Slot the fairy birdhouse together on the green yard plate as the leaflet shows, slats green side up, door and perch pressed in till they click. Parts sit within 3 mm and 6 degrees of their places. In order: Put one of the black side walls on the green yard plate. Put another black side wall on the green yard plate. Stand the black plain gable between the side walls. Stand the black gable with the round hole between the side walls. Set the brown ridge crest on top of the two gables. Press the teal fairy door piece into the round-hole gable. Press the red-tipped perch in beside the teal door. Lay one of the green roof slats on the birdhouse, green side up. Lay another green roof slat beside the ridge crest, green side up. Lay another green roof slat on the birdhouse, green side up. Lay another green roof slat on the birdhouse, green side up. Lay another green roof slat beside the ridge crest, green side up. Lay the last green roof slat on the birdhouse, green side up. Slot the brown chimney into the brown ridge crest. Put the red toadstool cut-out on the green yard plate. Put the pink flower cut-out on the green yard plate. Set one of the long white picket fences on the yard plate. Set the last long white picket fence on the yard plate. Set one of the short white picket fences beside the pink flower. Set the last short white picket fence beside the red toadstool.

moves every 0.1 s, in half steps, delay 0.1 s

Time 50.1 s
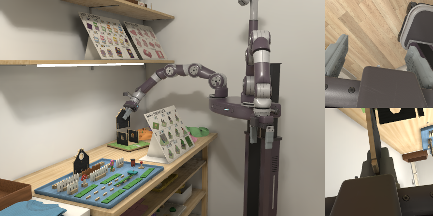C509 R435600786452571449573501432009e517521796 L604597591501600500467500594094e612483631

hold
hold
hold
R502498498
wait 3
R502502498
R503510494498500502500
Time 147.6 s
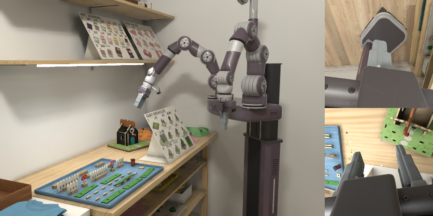C509 R460577759455587481528534590054e536479763 L569584618500600500425500566000e599471648

R505510514474530494500
R505510512474530494500
R505512512477530492500
R505512512477530492500
R505512514475530492500
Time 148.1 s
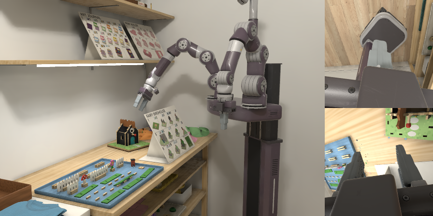C509 R461581762454585475550548572054e535481766 L569584618500600500425500566000e599471648

R505514512475530492500
R505514512477530490500
R505514512477530490500
R505516512475530490500
R505516510475530490500
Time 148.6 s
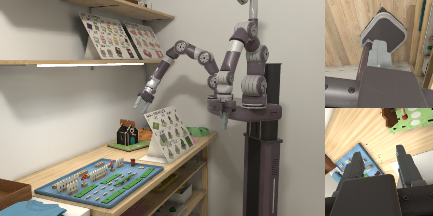C509 R461585766454583469571556543054e532485771 L569584618500600500425500566000e599471648

R503516512477528490500
R503514512477528488500
R505518510475528488500
R505518510475528488500
R503518510475528488500
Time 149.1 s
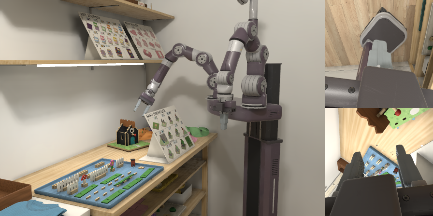C509 R462590769453580462584554510054e530489775 L569584618500600500425500566000e599471648

R503518512475528486500
R505518512475528486500
R505518512475528486500
R505520512475528486500
R503522512475526486500
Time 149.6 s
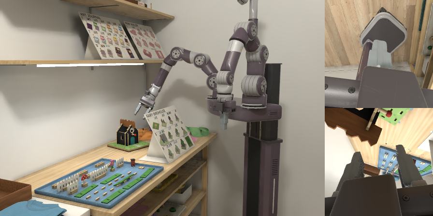C509 R463596772453576456588539473054e527496782 L569584619500600500425500566000e599471648

R503522512475526486500
R505524514475526484500
R505524514477526484500
R505526514477526484500
R503520510481520486500
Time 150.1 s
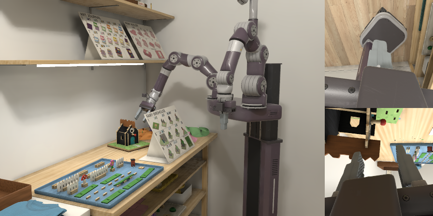C509 R463602776452573451583520448054e525502787 L569584619500600500425500566000e599471648

R502508506491510493500
R502500500
hold
hold
hold
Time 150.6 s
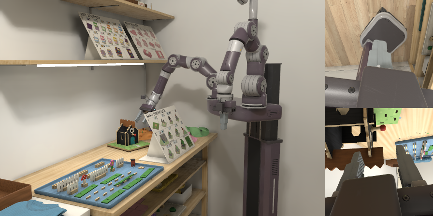C509 R463605777452571449579510440054e524505789 L569584619500600500425500566000e599471648

hold
R504498498
hold
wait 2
R502510504490508495500
R499522508485516489500
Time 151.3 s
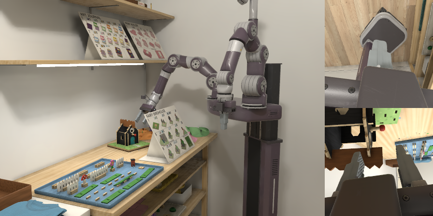C509 R463605777452571449579510440054e524505789 L569584619500600500425500566000e599471648

R496530502487514491500
R493526493492508495500
R495516494
hold
hold
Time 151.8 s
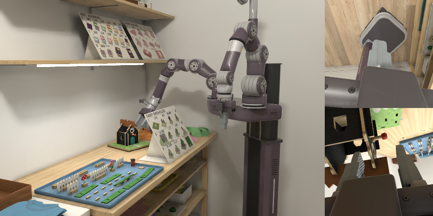C509 R462611777452570447574499432054e521512790 L569584619500600500425500566000e599471648

R502496498500500500500
hold
hold
R495512492502500500500
R487524483504500498500
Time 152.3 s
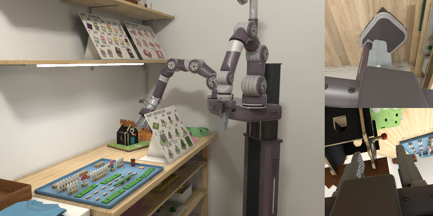C509 R462611777452570447574499432054e521512790 L569584619500600500425500566000e599471648

R487522483
R491514485
R484522481
R476538472
R473542468
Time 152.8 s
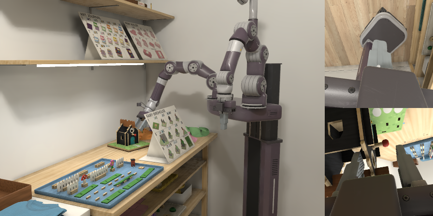C509 R457619772453571448574499433054e516520786 L569584619500600500425500566000e599471648

R476536470
R482528476
R487522483
R491514487
R495508492
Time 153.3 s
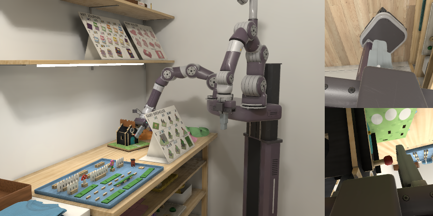C509 R451627765453571448574499433054e513528782 L569584619500600500425500566000e599471648

hold
hold
hold
R502498500500500502460
R502498500500500502460
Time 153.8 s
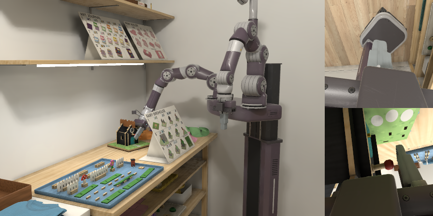C509 R451628765452571448574500432042e513528782 L569584619500600500425500566000e599471648

R502498498502500500460
R502498498502500500462
hold
hold
hold
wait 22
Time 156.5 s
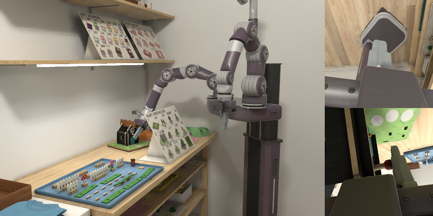C509 R451628765452571448574500433039e513528782 L569584619500600500425500566000e599471648

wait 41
R502498500500502500516
hold
R502498500500500500500
hold
hold
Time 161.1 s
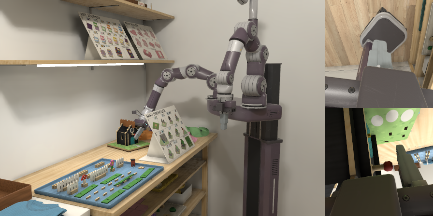C509 R451628765452571448574500432055e513528782 L569584619500600500425500566000e599471648

R509488507
R521472518
R530456528
R535446537
R537446537
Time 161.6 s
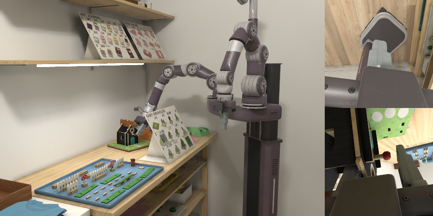C509 R455622769452571448573500432055e515523784 L569584619500600500425500566000e599471648

R534454531
R536460525504500494500
R543462520513500487500
R549466510520498480500
R552474500524498476500
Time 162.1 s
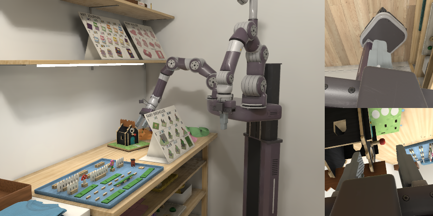C509 R466611777457578454573500432055e522506787 L569584619500600500425500566000e599471648

R551478494526498476500
R547482494524500478484
R543482495520500482500
R539484495515500485500
R528488496509500489500
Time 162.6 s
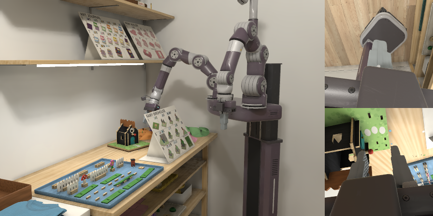C509 R476606776471591469573500432039e525495780 L569585618500600500425500566000e599471648

R514494499504500494500
R506498498
hold
hold
B502502500
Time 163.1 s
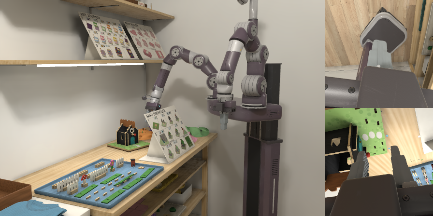C509 R478605775474592472573500432039e526492778 L569584619500600500425500566000e599471648

B505505500
B511511500
B517517500
B523522500
B528527500
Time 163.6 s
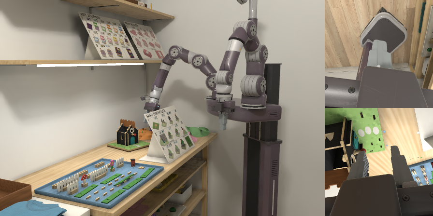C509 R475605769474592472573500432039e524492773 L566584612500600500425500566000e597471642

B532532500
B536537500
B541541500
B545544500
B548547500
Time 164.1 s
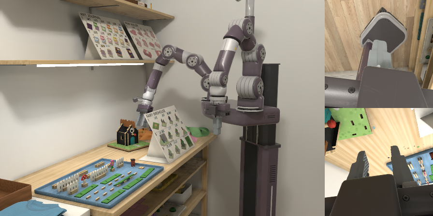C509 R463605742474592472573500432039e510492745 L554584585500600500425500566000e584471614

B550549500
B551551500
B552552501
B553553501
B553552500
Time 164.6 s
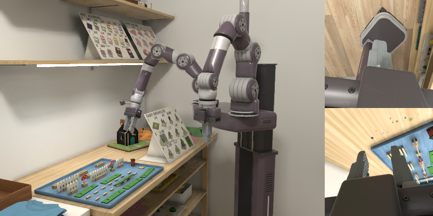C509 R446605707474592472573500432039e494492711 L538584551500600500425500566000e568471580

B553552500
B551550500
B548548500
B545546500
B543543500
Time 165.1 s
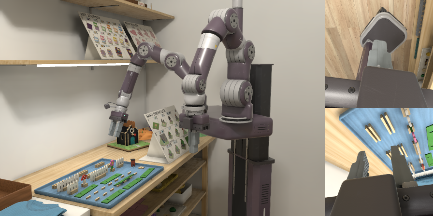C509 R431605674474592472573500432039e479492677 L522585517500600500425500566000e552471547

B540539500
B535535500
B530530500
B525525500
B520520500
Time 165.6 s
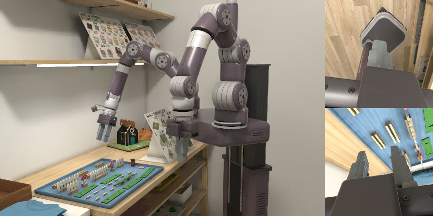C509 R420605651474593472573500432039e468492655 L511585494500600500425500566000e542471525

B515515500
B509509500
hold
hold
hold
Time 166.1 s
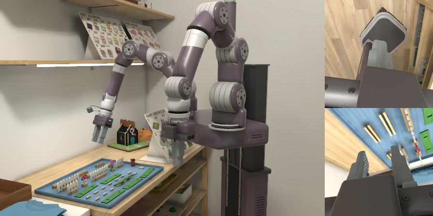C509 R418605646474593472573500432039e466492649 L509585489500600500425500566000e539471519

hold
hold
hold
hold
hold
